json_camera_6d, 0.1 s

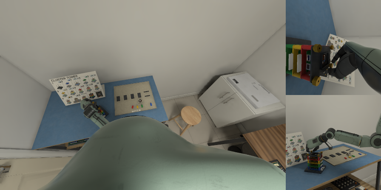R -464 71 881, 6 -25 97, -100 -7 4, 11, tips 20 34 148, 21 78 150, 8 52 88, -13 48 79. Base. Camera 941, 0 -53 -85
{"arm": {"position": [-0.464, 0.071, 0.881], "rotation": [-0.058, 0.967, 0.249, -0.997, -0.071, 0.041], "gripper": 0.011, "thumb": [0.020, 0.034, 0.148], "index": [0.021, 0.078, 0.150], "middle": [0.008, 0.052, 0.088], "ring": [-0.013, 0.048, 0.079]}, "base": [0.000, 0.000, 0.000]}

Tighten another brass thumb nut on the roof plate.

{"arm": {"position": [-0.463, 0.071, 0.882], "rotation": [0.016, 0.969, 0.248, -1.000, 0.020, -0.016], "gripper": 0.012, "thumb": [0.020, 0.034, 0.148], "index": [0.020, 0.078, 0.150], "middle": [0.008, 0.052, 0.089], "ring": [-0.013, 0.048, 0.080]}, "base": [0.000, 0.000, 0.000]}
